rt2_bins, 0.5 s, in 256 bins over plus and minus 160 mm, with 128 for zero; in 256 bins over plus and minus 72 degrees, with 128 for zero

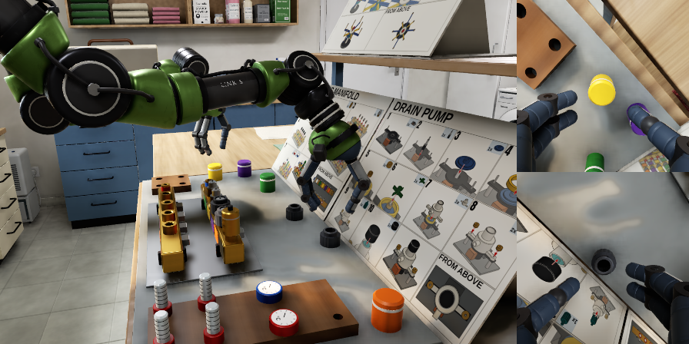R 703 -103 95, 0 0 -100, -79 61 0, 49, tips 0 -34 145, 12 32 147, -12 33 146. L 553 359 108, 0 0 -100, 76 65 0, 54, tips 0 36 145, 12 -35 146, -12 -35 146. Base. Camera 404 -755 377, 23 93 -30, 97 -25 -2

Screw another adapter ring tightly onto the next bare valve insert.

0 128 128 100 128 128 128 155 128 128 128 128 128 128 128 128 128 128 128 128 128 128 128 146 128 128 128 128 128 128 128 128 128 128 128 128
